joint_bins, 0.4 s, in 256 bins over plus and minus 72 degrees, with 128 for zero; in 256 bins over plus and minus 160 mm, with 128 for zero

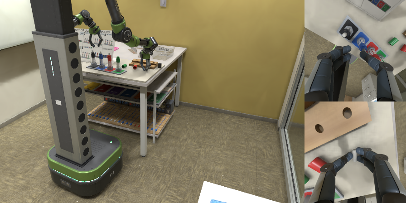R joints 10 14 63 41 -78 84, 544 -230 782, 0 0 -100, -23 -97 0, 7, tips 0 -14 146, 12 10 147, -12 10 147. L joints -4 -14 125 31 -84 133, 399 143 962, 0 -1 -100, 57 -82 1, 20, tips 0 20 146, 12 -18 147, -12 -18 147. Torso joints 731. Base. Camera -1124 -1146 1437, 80 40 -45, 46 -89 2

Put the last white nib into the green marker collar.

127 123 142 126 122 132 0 128 128 128 128 128 128 128 128 128 128 128 128 128 128 128 42 128 128 128 128 128 128 128 128 128 128 128 128 128
